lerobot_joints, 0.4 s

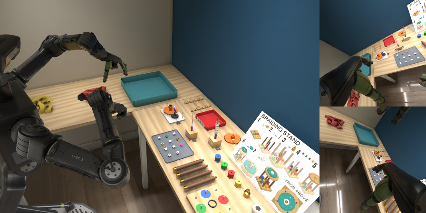R joints 67 59 -45 136 73 -89 42, 386 -178 278, 1 0 -100, 90 44 1, 96, tips 15 -12 123, 23 106 124, 6 106 125, -10 40 66, -21 39 60. L joints 115 11 -80 87 78 -97 74, 492 -29 421, 0 0 -100, -100 0 0, 96, tips 15 12 123, 23 -106 124, 6 -106 125, -10 -40 66, -21 -39 60. Torso joints 421. Base. Camera -24 -1007 983, 52 64 -57, 77 -63 -1
{"right_j1.pos": 66.8, "right_j2.pos": 59.4, "right_j3.pos": -44.7, "right_j4.pos": 136.2, "right_j5.pos": 73.1, "right_j6.pos": -88.6, "right_j7.pos": 42.1, "right_grip.pos": 100, "right_thumb_x.pos": 15.1, "right_thumb_y.pos": -12.3, "right_thumb_z.pos": 123.0, "right_index_x.pos": 23.3, "right_index_y.pos": 105.5, "right_index_z.pos": 124.3, "right_middle_x.pos": 6.1, "right_middle_y.pos": 106.3, "right_middle_z.pos": 125.3, "right_ring_x.pos": -10.0, "right_ring_y.pos": 40.2, "right_ring_z.pos": 66.0, "right_little_x.pos": -21.4, "right_little_y.pos": 38.8, "right_little_z.pos": 60.1, "left_j1.pos": 114.8, "left_j2.pos": 11.2, "left_j3.pos": -80.1, "left_j4.pos": 87.1, "left_j5.pos": 77.5, "left_j6.pos": -96.8, "left_j7.pos": 74.2, "left_grip.pos": 100, "left_thumb_x.pos": 15.1, "left_thumb_y.pos": 12.3, "left_thumb_z.pos": 123.0, "left_index_x.pos": 23.2, "left_index_y.pos": -105.5, "left_index_z.pos": 124.3, "left_middle_x.pos": 6.2, "left_middle_y.pos": -106.2, "left_middle_z.pos": 125.3, "left_ring_x.pos": -10.1, "left_ring_y.pos": -39.9, "left_ring_z.pos": 66.0, "left_little_x.pos": -21.5, "left_little_y.pos": -38.7, "left_little_z.pos": 60.1, "t1.pos": 420.5, "forward.pos": 0.0, "left.pos": 0.0, "turn_left.pos": 0.0}

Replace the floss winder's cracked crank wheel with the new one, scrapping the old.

{"right_j1.pos": 66.8, "right_j2.pos": 59.5, "right_j3.pos": -44.6, "right_j4.pos": 136.3, "right_j5.pos": 73.2, "right_j6.pos": -88.6, "right_j7.pos": 42.2, "right_grip.pos": 100, "right_thumb_x.pos": 14.9, "right_thumb_y.pos": -12.0, "right_thumb_z.pos": 123.1, "right_index_x.pos": 22.6, "right_index_y.pos": 105.6, "right_index_z.pos": 124.3, "right_middle_x.pos": 6.2, "right_middle_y.pos": 106.3, "right_middle_z.pos": 125.3, "right_ring_x.pos": -10.0, "right_ring_y.pos": 39.8, "right_ring_z.pos": 66.5, "right_little_x.pos": -21.1, "right_little_y.pos": 38.8, "right_little_z.pos": 60.2, "left_j1.pos": 114.8, "left_j2.pos": 11.2, "left_j3.pos": -80.0, "left_j4.pos": 87.2, "left_j5.pos": 77.6, "left_j6.pos": -96.9, "left_j7.pos": 74.3, "left_grip.pos": 100, "left_thumb_x.pos": 15.1, "left_thumb_y.pos": 12.0, "left_thumb_z.pos": 123.1, "left_index_x.pos": 22.6, "left_index_y.pos": -105.7, "left_index_z.pos": 124.2, "left_middle_x.pos": 6.2, "left_middle_y.pos": -106.2, "left_middle_z.pos": 125.3, "left_ring_x.pos": -10.3, "left_ring_y.pos": -40.2, "left_ring_z.pos": 66.6, "left_little_x.pos": -21.2, "left_little_y.pos": -38.8, "left_little_z.pos": 60.2, "t1.pos": 420.5, "forward.pos": 106.5, "left.pos": -8.2, "turn_left.pos": -3.7}
